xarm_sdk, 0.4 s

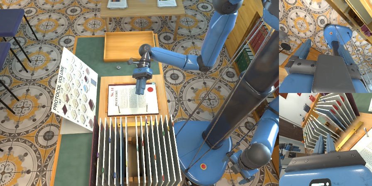R 456 -232 238, 56 74 -36, 48 -65 -59, 13. L 269 281 167, 0 0 -100, 0 -100 0, 94. Base. Camera 743 282 1105, -27 -49 -83, -88 48 1
right.set_servo_cartesian([455.7, -232.3, 237.5, -121.9, -46.4, -13.0])
right.set_gripper_position(113)
left.set_servo_cartesian([269.2, 281.1, 166.8, 180.0, -0.1, 0.0])
left.set_gripper_position(850)
base.move(0.0, 0.0, 0.0)

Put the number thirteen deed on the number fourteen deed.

right.set_servo_cartesian([484.8, -151.7, 263.6, -140.5, -52.6, 11.9])
left.set_servo_cartesian([269.4, 281.2, 166.7, 180.0, -0.1, 0.0])
base.move(0.0, -0.1, 0.0)
